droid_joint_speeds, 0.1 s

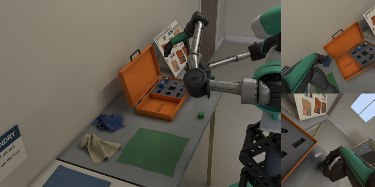R joints 43 55 -59 104 31 -108 128, 435 -353 836, 0 -2 -100, 2 -100 2, 18, tips 15 28 124, 24 61 126, 6 61 126, -10 40 66, -21 39 60. L joints 89 8 -58 93 46 -110 65, 495 -53 1184, 1 -1 -100, -100 0 -1, 96, tips 15 12 123, 21 -106 124, 4 -106 125, -13 -107 122, -28 -104 102. Torso joints 298. Base. Camera 25 1323 1838, 39 -77 -51, -91 -42 -6

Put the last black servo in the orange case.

[0.00, 0.00, 0.00, 0.00, 0.00, 0.00, 0.00, 0.97, 0.000, 0.060, -0.008, 0.000, 0.000, 0.000, -0.010, -0.029, -0.008, 0.000, 0.000, 0.000, 0.000, 0.000, 0.000, 0.00, 0.00, 0.00, 0.00, 0.00, 0.00, 0.00, 0.00, 0.000, 0.000, 0.000, 0.000, 0.000, 0.000, 0.000, 0.000, 0.000, 0.000, 0.000, 0.000, 0.000, 0.000, 0.000, 0.000, 0.000, 0.000, 0.00]
